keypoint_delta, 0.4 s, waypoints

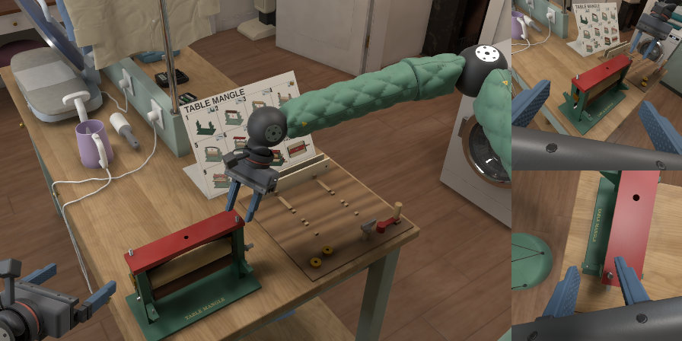R -48 772 831, -31 90 -29, -82 -10 57, 44. L -311 667 550, 31 37 88, 94 0 -33, 110. Base. Camera 1032, -1 62 79, 100 1 0

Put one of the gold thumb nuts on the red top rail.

R591536511562517559542520513 L500500499500499501500499501 B500500500
